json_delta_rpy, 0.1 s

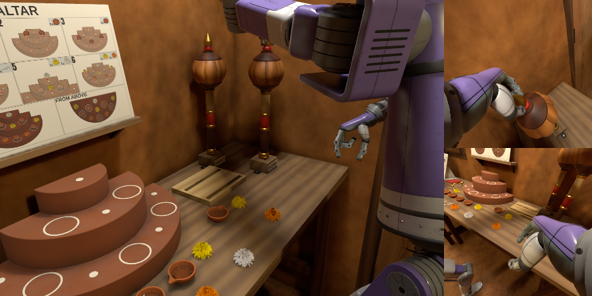R 286 -94 166, -30 29 -91, 69 72 0, 28, tips 15 17 124, 15 77 126, 6 43 75, -10 40 66. L 617 18 485, 0 -1 -100, -39 92 0, 21, tips 15 -28 124, 24 -65 125, 6 -64 125, -10 -42 56. Base. Camera -428 598 562, 87 -34 -37, -37 -93 -2

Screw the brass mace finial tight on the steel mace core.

{"left": {"position": {"x": 0.0, "y": 0.1, "z": -0.3}, "rotation": {"roll": 0.0, "pitch": 0.0, "yaw": 9.9}, "grip": 0.23, "thumb": {"thumb_x": -0.4, "thumb_y": 1.1, "thumb_z": 0.0}, "index": {"index_x": -0.2, "index_y": -1.5, "index_z": 0.0}, "middle": {"middle_x": 0.0, "middle_y": -1.3, "middle_z": 0.3}}}
